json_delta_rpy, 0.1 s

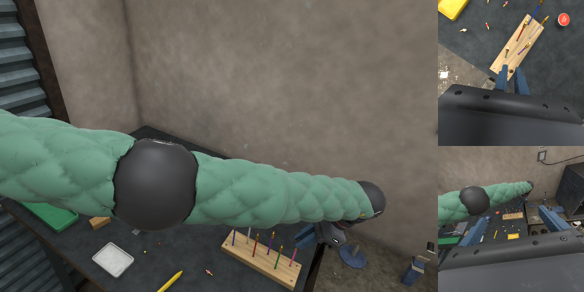R 636 -122 560, 53 78 -34, 83 -55 5, 110. L 953 254 142, -48 13 -87, 25 97 1, 15. Camera 648 -154 727, 12 83 -54, 99 -11 6

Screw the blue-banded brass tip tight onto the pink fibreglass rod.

{"right": {"position": {"x": 0.3, "y": 0.7, "z": -0.1}}, "left": {"position": {"x": 0.3, "y": 0.4, "z": -0.2}, "rotation": {"roll": 0.1, "pitch": 0.1, "yaw": 12.5}}}
